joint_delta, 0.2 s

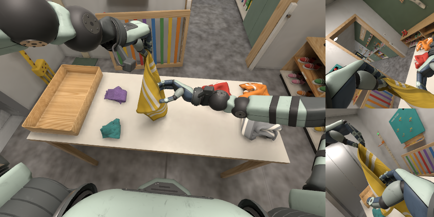R joints 97 42 53 114 -27 -10 -11, 427 45 285, -44 89 -8, 90 44 0, 44, tips 12 11 105, 18 68 105, 3 67 105, -10 68 102. L joints 145 45 69 124 48 5 -34, 482 84 413, 31 -16 -94, -80 48 -35, 0, tips 13 -32 106, 17 -45 106, 2 -40 107, -11 -38 102. Torso joints 749. Base. Head 5 58. Camera 123 6 687, 52 5 -85, 9 -100 0

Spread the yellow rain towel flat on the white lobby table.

R479485493460488446496501t500500500i500500500m500500500r500500500 Lt504465482i499519492m502512493r500500500 B500500500
